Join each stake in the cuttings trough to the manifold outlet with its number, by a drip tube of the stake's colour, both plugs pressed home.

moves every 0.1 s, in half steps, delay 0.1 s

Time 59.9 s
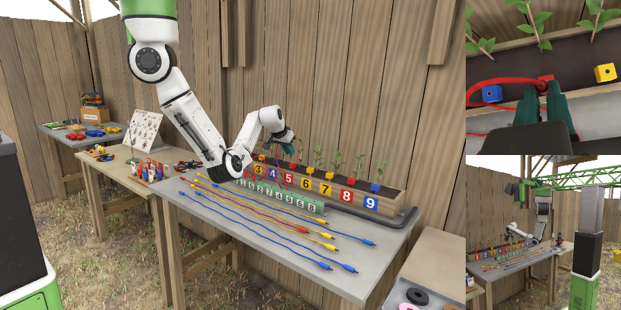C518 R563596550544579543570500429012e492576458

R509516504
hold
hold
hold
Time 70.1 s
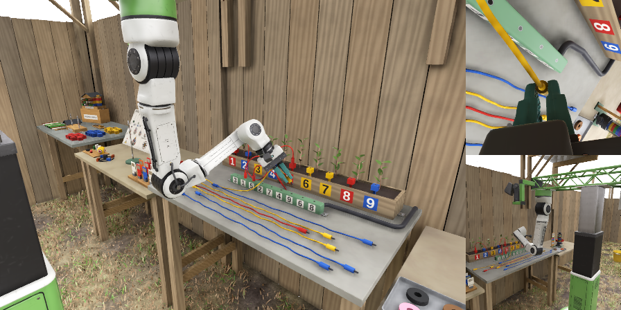C518 R547604495559580501580441501012e438587468

R442508564570542519500
R450510564568540524500
R466516564563538527500
R483522562557534530500
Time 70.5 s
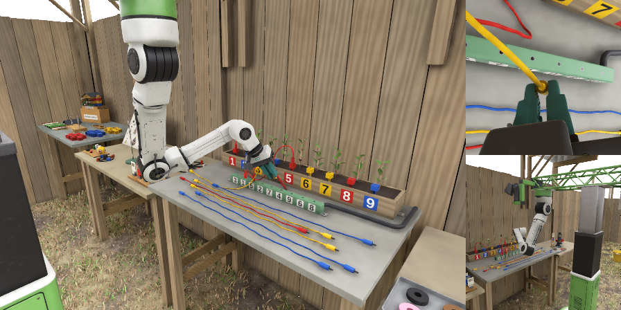C518 R536605508553582523581461456012e426581481

R498526553543528525500
R508526543532520520500
R513526532521512513500
R515524522511506507500
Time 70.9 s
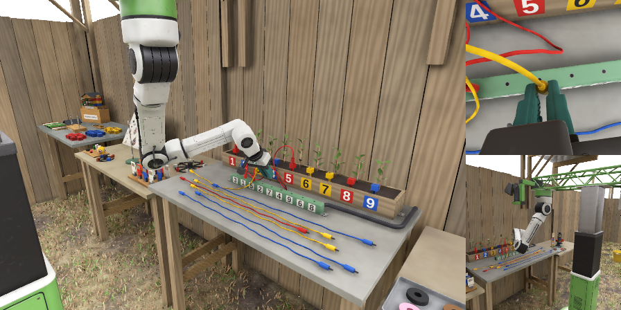C518 R536611520544580541572497430012e427575493

R509516513505502503500
R503510505
hold
hold
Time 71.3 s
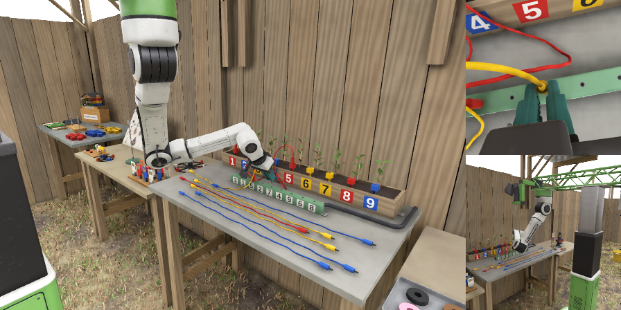C518 R537614522543579544570501429012e428575494

hold
hold
hold
hold
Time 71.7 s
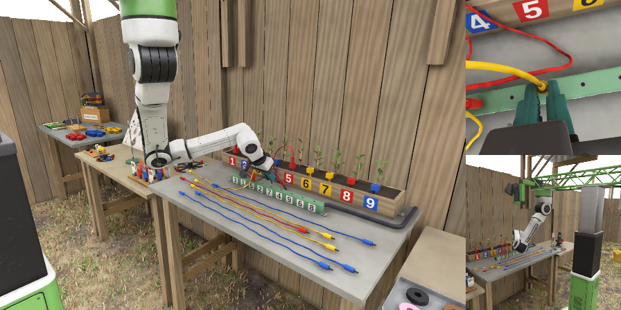C518 R537614522543579544571501429012e428575494

hold
hold
R500504498
R500508498499500498500
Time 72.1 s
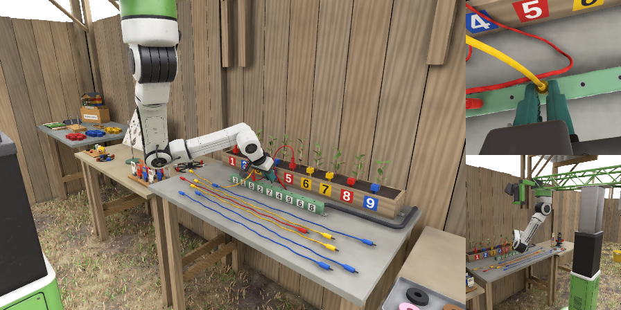C518 R537614522543579544571501429012e428575494

R500512500
R500514500
R500516498
R500520500
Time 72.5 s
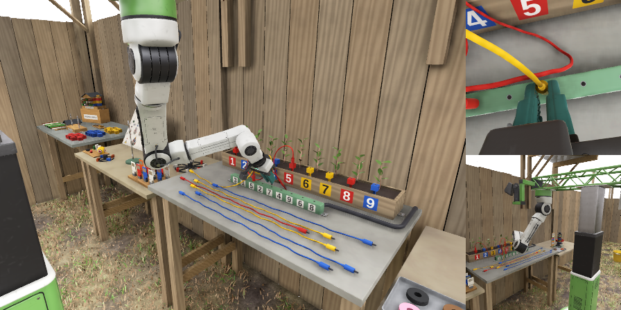C518 R537617522544579543571499429012e428576493

R498524500
R499528498498500501500
R500534498
R501538496
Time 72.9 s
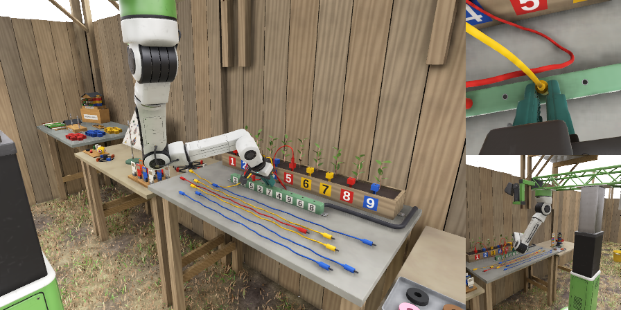C518 R537620522544578544571499429012e427576492

R499532498
R495534497
R497534497
R499534496492500508500
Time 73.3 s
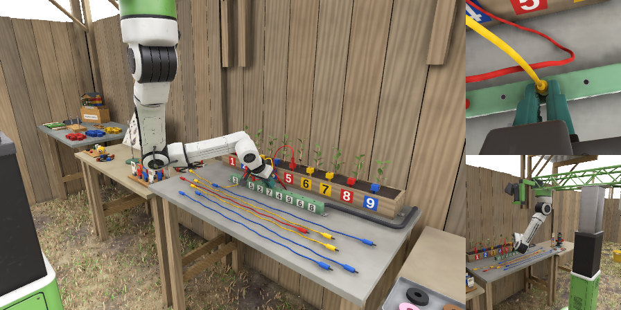C518 R537622522546576545570499429012e426576491

hold
R497530497
R497514497
R499498498494500507500
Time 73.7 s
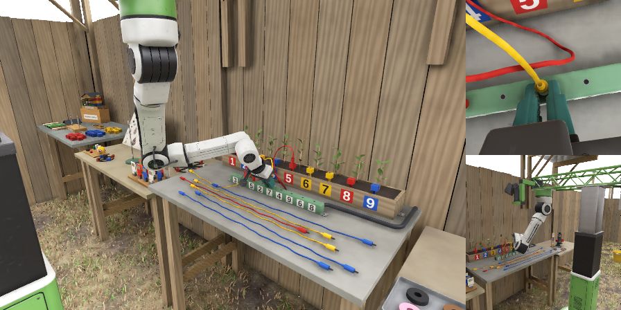C518 R537622522546577545571499429012e427576492

R499494498
hold
hold
R500494498500500500512
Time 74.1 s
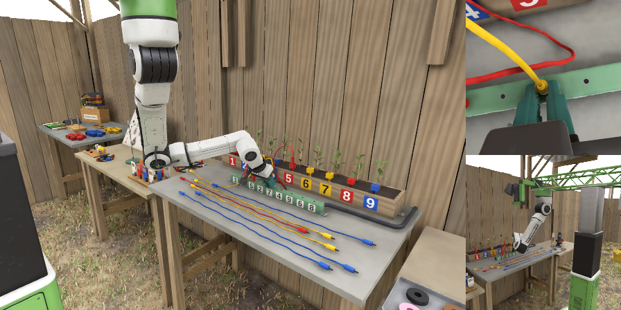C518 R537622522543579543571500429012e428576492

hold
hold
hold
R498498500
hold
